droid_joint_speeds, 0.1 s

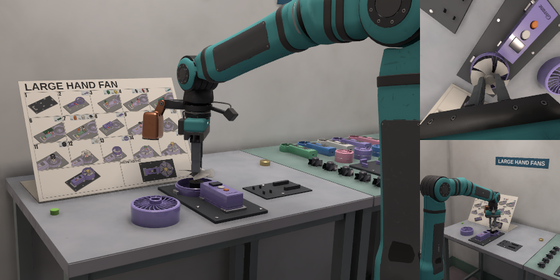R joints -28 2 107 0 71 -47, 594 279 71, 0 0 -100, -96 27 0, 22. Camera -557 429 373, 97 -15 -20, -15 -99 2

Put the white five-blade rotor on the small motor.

[0.00, 0.01, 0.02, 0.00, -0.02, 0.00, 0.87]
